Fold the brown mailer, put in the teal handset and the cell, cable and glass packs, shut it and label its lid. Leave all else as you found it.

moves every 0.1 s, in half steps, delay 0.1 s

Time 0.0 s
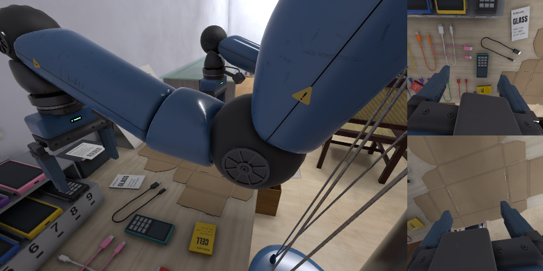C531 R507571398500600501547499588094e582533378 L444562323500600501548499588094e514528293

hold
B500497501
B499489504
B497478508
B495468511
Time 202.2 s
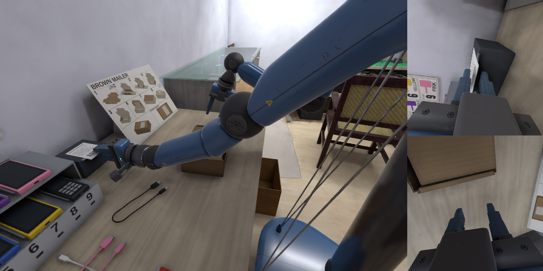C531 R509590443465594504408465519045e599566421 L405595386405509530509600498020e520543342

L499496502
hold
hold
hold
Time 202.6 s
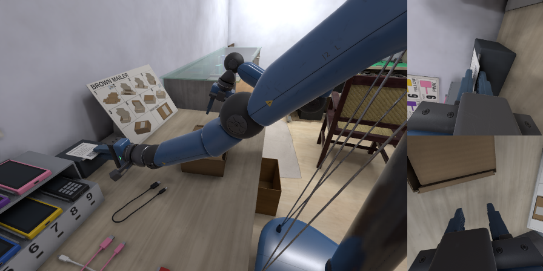C531 R509590443465594504408465519045e599566421 L405594386405509530509600498006e520543342

hold
L500502500498500499500
hold
hold
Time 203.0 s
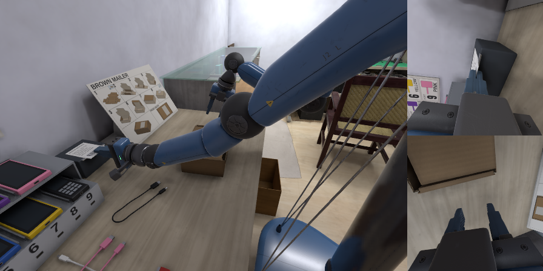C531 R509590443465594504408465519045e599566421 L405594387405509530509600497000e520543342

L501500498
L504498498
L507492497
L511486498
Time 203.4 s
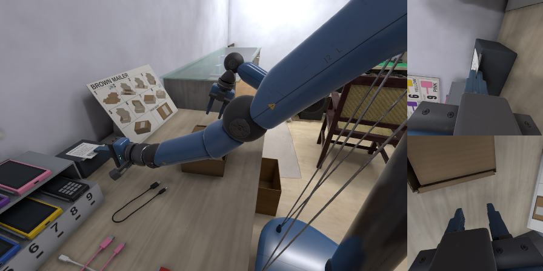C531 R508590443465594504408465519045e599566421 L405594386405510530509600497000e523546340

L513480499
L513482499
L507490500
L502496501
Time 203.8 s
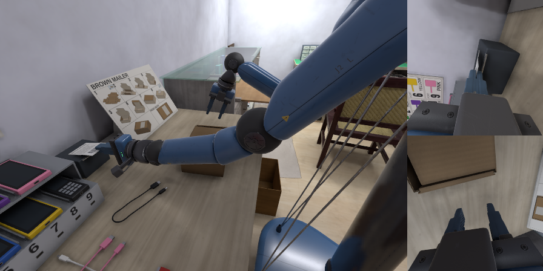C531 R509590443465594504408465519045e599566421 L408590386405510530509600497000e529551338

hold
hold
L501498498
R501490498e500492500 L501490498e500492500
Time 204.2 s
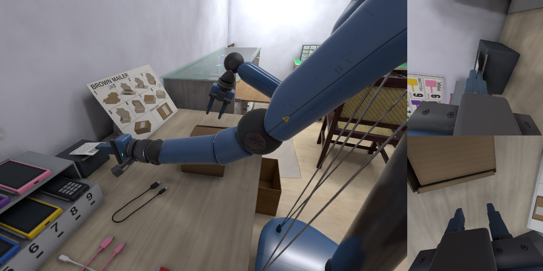C531 R508590443465594504408465519045e599566421 L408590386405510530509600497000e529551338

R500476500e500478500 L500478500e500478500
R500464500e500466500 L500462500e500466500
R500454500e497460501 L500452500e504464498
R500450500e497458501 L503450499e507464497
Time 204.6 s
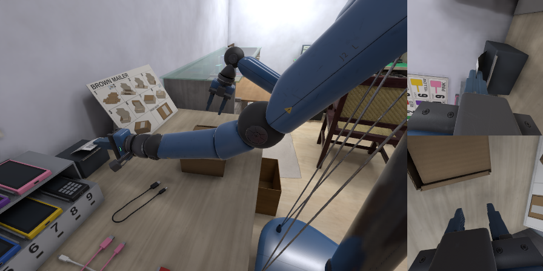C531 R508584443465594504408465519045e599562421 L407584386405510530509600497000e529547338

R500454500e497458501 L503454499e504462498
R503460499e500460500 L500460500e500460500
R502462501e501462498 L500462500e500460500
R500462500e500460500 L500460500e500460500
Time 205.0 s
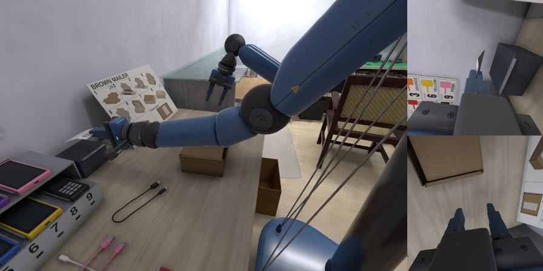C531 R509574443465594504408465519045e598553421 L408574386405510530509600497000e530538337

R500460500e500460500 L500458500e500460500
R501458498e500460500 L500458500e500460500
R500462500e501460498 L503464499e500460500
R500474500e506460499 L503474499e493454503
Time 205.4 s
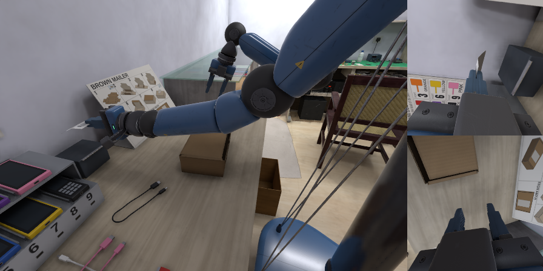C531 R509565443465594504408465519045e598544421 L408565386405510530509600497000e530530337

R500488500 L500488500
hold
hold
R500498500
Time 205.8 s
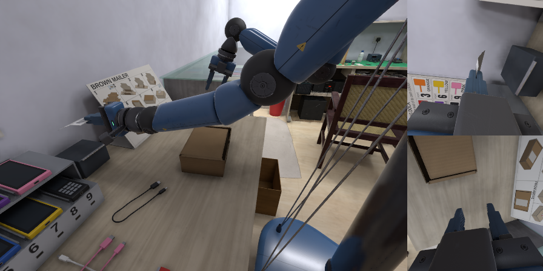C531 R509562443465594504408465519045e599539421 L408563386405510530509600497000e529524338

hold
hold
B494496500
B485488500
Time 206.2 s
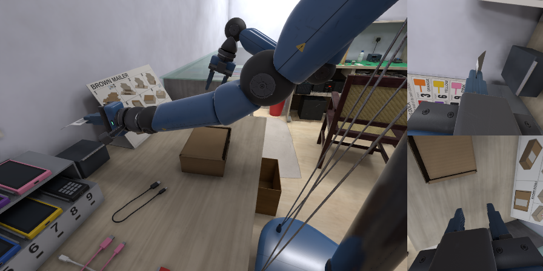C531 R509562443465594504408465519045e599539421 L408563386405510530509600497000e529524338

B476481500
B473479500
B475481500
B484487500
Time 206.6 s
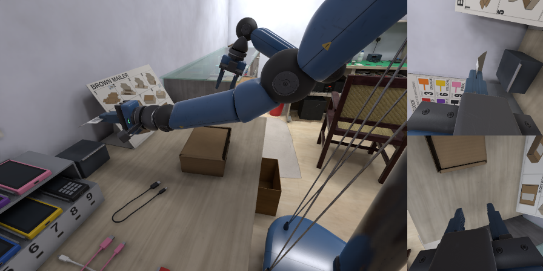C531 R521562447465594504408465519045e610539424 L421563390405510530509600497000e540524341

hold
hold
hold
hold
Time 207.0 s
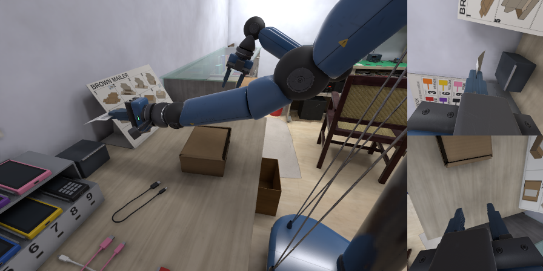C531 R525562448465594504408465519045e615539425 L424563391405510529509600497000e545524343

hold
hold
hold
hold
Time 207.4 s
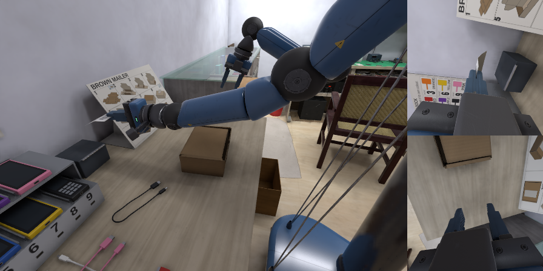C531 R525562448465594504408465519045e615539425 L424562391405509530509600497000e545524342

hold
hold
R498500499500500500460 L511506502
R504498501500500500460 L531506508500498500500
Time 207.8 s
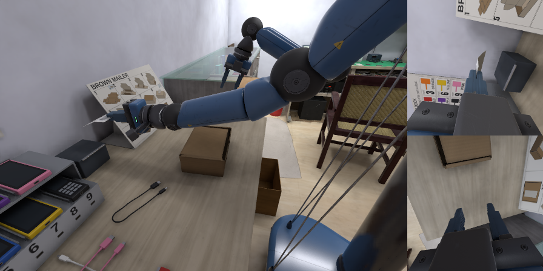C531 R524563448465594504408465519045e615539425 L424564391405510530509600497000e546524342

R506498502500500500460 L552514513500496500500
L562518515500496500500
R500498500500500500469 L565524514500494500500
L561524516
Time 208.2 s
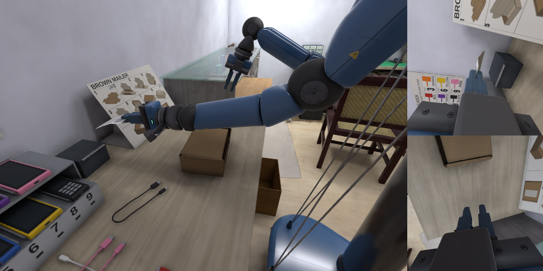C531 R525562448465594504408465519010e615539425 L435567393404510527510599497000e553529342

L561524516502496501500
L562522515502494501500
L564522516500494500500
L564518516
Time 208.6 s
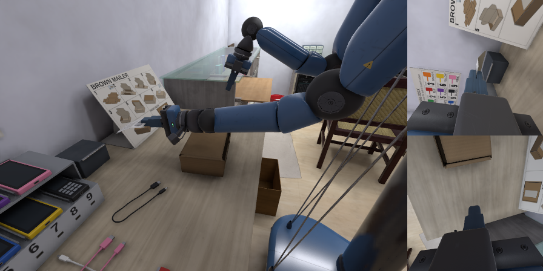C531 R524562448466594504408465519000e615539425 L449573397403510523510600498000e564533341

L566514517500498500500
R498502499 L567510518
R486510488499500497500 L568508516
R473520480500500493500 L571508513
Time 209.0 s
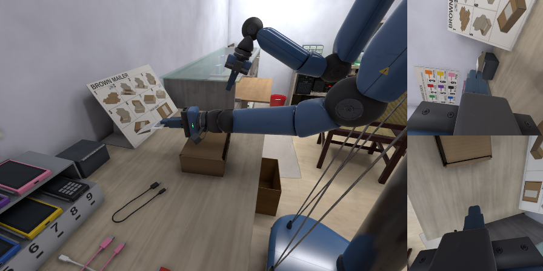C531 R523563447466594504408466519000e614538425 L466576401403510522510599498000e575537337

R467524478499500490500 L571504513
R467524478498500492500 L571502513
R467522478500500493500 L569500512
R467520478500500493500 L567500511
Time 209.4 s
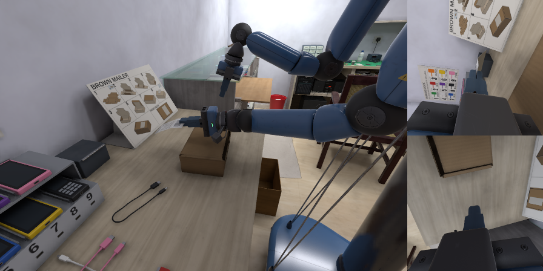C531 R517568443472596503406472520000e608537425 L480577403403510522510599498000e582539334

R464518479498500492500 L567502511
R464520479498500492500 L570504510
R465520477500500493500 L568506509
R467520478500502493500 L565508507
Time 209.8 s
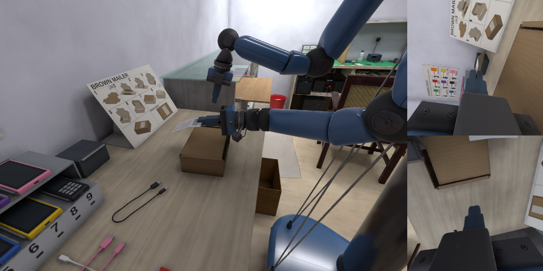C531 R509573438479598503404478520000e599534425 L496577405403510522510599498000e588540329

R465520477498500492500 L564514504
R465522477498500492500 L558518502
R468524476500500493500 L535522501
R469524477500500493500 L511522502
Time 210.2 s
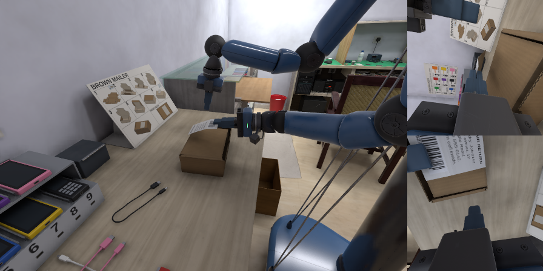C531 R501578433485599502403485520000e589529424 L509581406403510522510599498000e591540326

R467524481498500492500 L501516503
R466520482498500492500 L499510502
R482510488
R496502495 L500500500
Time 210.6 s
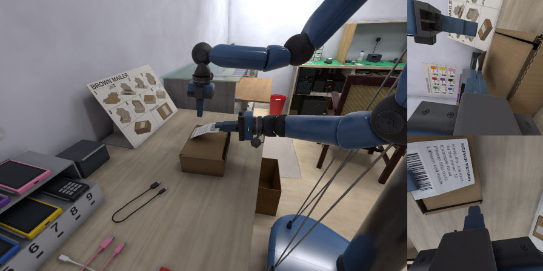C531 R494583429491600502403491520000e578522423 L509584406403510522510599498000e590540328

hold
R502498501
hold
hold
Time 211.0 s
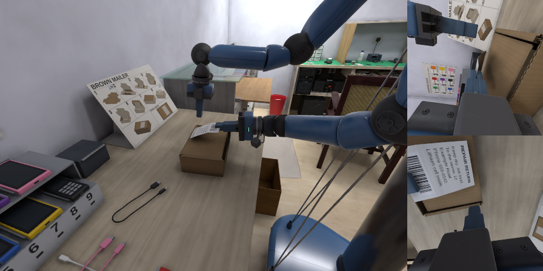C531 R494583429491600502403491520000e578522423 L509584406403510522510600498000e590540328

hold
L502500501
R502498501 L502500501
hold
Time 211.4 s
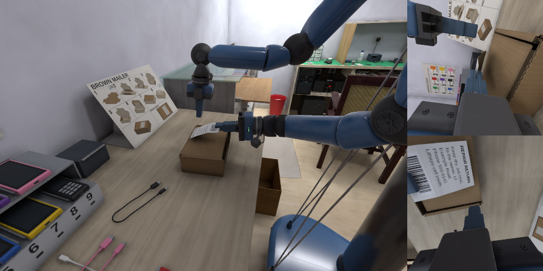C531 R494583429491600502403491520000e578522423 L509584406403510522510599498000e590540328

hold
R500500500
R501502496 L502504501
R502504489 L504510501
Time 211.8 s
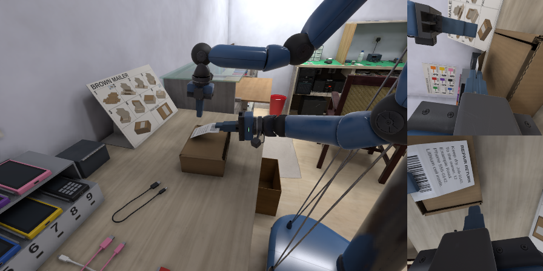C531 R494583429491600502403491521000e578522423 L509584407403510522510599498000e590540328

R500504478 L504514501
R496504466 L503514502
R494506455 L503512502
R493508450 L504514498499500497500
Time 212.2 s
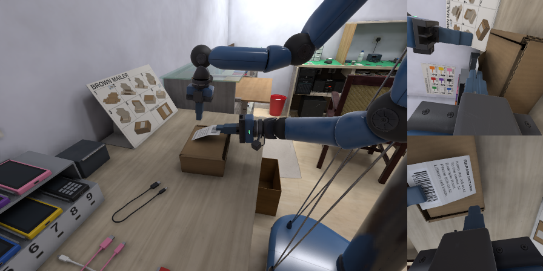C531 R493584423491600502403491521000e578522421 L510587407403510522510600498000e590540330

R493512450 L505518496497500493500
R492518454 L506520499498500492500
R496522462 L504516501500500493500
R497524472 L504512501499500494500
